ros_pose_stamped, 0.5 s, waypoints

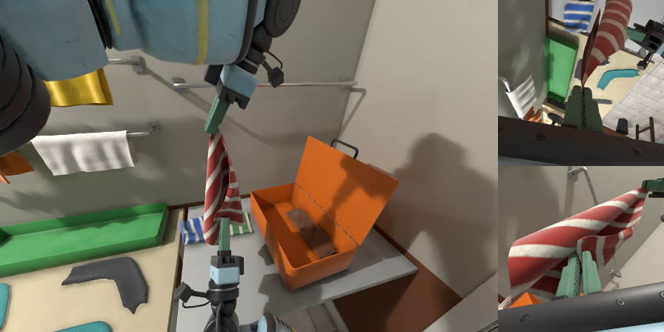R 506 31 1015, 82 -3 57, -56 -27 79, 6. L 536 42 1259, 15 47 -87, -95 -17 -25, 2. Base. Head -5 29. Camera 200 -7 1349, 87 -7 -48, -8 -100 0
right_pose: {position: {x: 0.5063, y: 0.0311, z: 1.0151}, orientation: {x: 0.376, y: 0.270, z: 0.703, w: 0.539}}
right_gripper: {position: 0.0063}
left_pose: {position: {x: 0.5358, y: 0.0416, z: 1.2587}, orientation: {x: -0.760, y: 0.598, z: 0.090, w: 0.237}}
left_gripper: {position: 0.0021}
base: {forward: 0.0000, left: 0.0000, turn_left: 0.000}
head: {pan: -0.079, tilt: 0.502}

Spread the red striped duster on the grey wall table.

right_pose: {position: {x: 0.5065, y: 0.0310, z: 1.0151}, orientation: {x: 0.376, y: 0.270, z: 0.703, w: 0.539}}
right_gripper: {position: 0.0000}
left_gripper: {position: 0.0055}
